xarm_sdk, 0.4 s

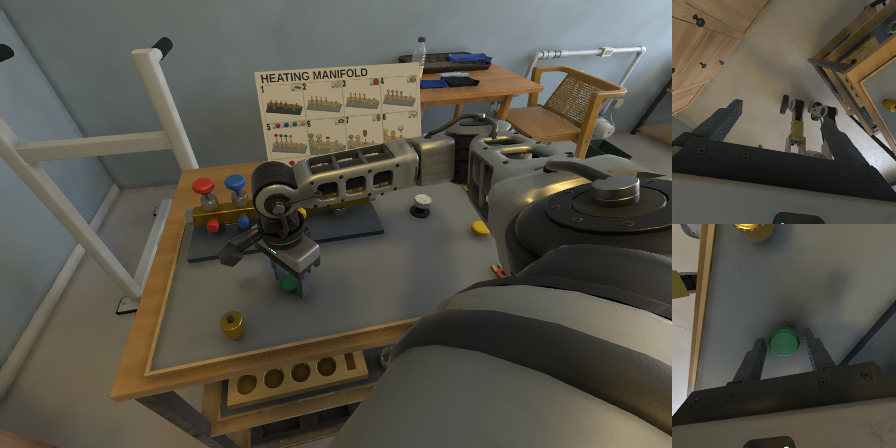R 371 -231 830, -1 0 -100, 100 5 -1, 52. L 364 275 1073, 0 0 -100, 0 -100 0, 110. Base. Head -47 43. Camera 97 -60 1271, 50 -53 -69, -73 -69 0
right.set_servo_cartesian([370.7, -231.3, 829.5, -179.7, -0.2, 92.8])
right.set_gripper_position(398)
left.set_servo_cartesian([364.3, 275.2, 1073.0, 180.0, 0.0, 0.0])
left.set_gripper_position(850)
base.move(0.0, 0.0, 0.0)
head.move(-46.7, 43.3)

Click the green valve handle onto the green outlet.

right.set_servo_cartesian([370.7, -231.3, 829.5, -179.8, -0.2, 92.7])
right.set_gripper_position(236)
